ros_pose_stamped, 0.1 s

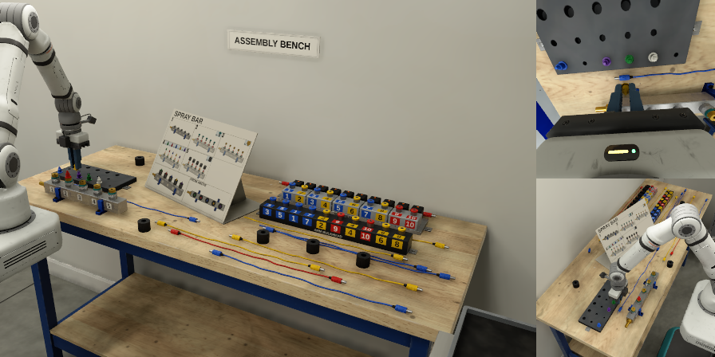R 494 191 89, 0 0 -100, -2 -100 0, 12. Base. Camera -716 -1198 741, 82 43 -38, 47 -88 1
pose: {position: {x: 0.4940, y: 0.1912, z: 0.0888}, orientation: {x: -1.000, y: 0.009, z: 0.002, w: 0.001}}
gripper: {position: 0.0119}
base: {forward: 0.0000, left: 0.0000, turn_left: 0.000}

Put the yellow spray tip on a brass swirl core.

pose: {position: {x: 0.4721, y: 0.1413, z: 0.0996}, orientation: {x: -1.000, y: 0.009, z: 0.003, w: -0.001}}
gripper: {position: 0.0080}
